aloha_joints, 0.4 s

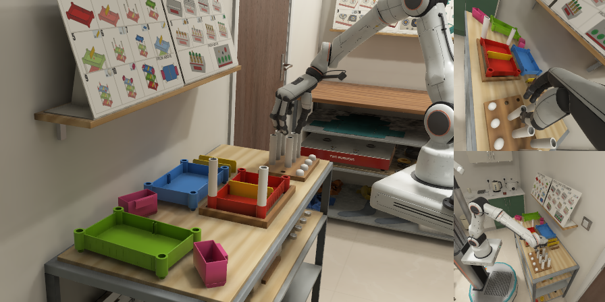R joints 11 18 108 30 67 -126, 589 44 172, 1 5 -100, 38 92 5, 35, tips 21 38 177, 34 94 178, 9 95 178, -14 57 93, -30 56 84. Torso joints 520. Base. Camera -497 1471 667, 66 -68 -31, -71 -71 3
[0.199, 0.317, 1.878, 0.528, 1.168, -2.194, 0.26, 0.021, 0.038, 0.177, 0.034, 0.094, 0.178, 0.009, 0.095, 0.178, -0.014, 0.057, 0.093, -0.030, 0.056, 0.084, 0.520, 0.000, 0.000, 0.000]

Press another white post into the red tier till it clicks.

[0.196, 0.321, 1.880, 0.529, 1.156, -2.192, 0.26, 0.021, 0.038, 0.177, 0.034, 0.094, 0.178, 0.009, 0.095, 0.178, -0.014, 0.058, 0.093, -0.031, 0.056, 0.084, 0.520, 0.000, 0.000, 0.000]
